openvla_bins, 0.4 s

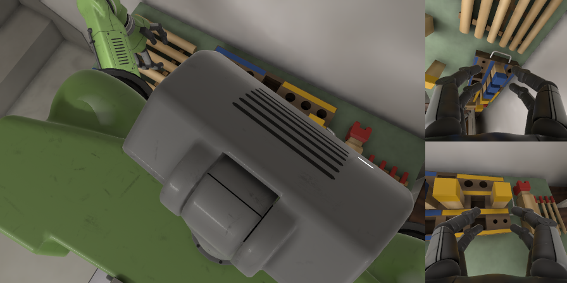R 211 -3 1087, 54 -21 81, 78 47 -40, 53, tips 18 -34 146, 18 34 146, -18 34 146, -18 -34 146. L -157 -249 1105, 38 22 90, 16 -97 16, 52, tips 19 34 146, 18 -34 146, -18 -34 146, -18 34 146. Base. Camera 1199, -2 -31 -95

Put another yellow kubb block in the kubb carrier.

170 165 130 37 89 165 107 128 128 128 128 128 128 128 128 128 128 128 128 128 128 128 128 128 128 105 128 128 128 128 128 128 128 128 128 128 128 128 128 128 128
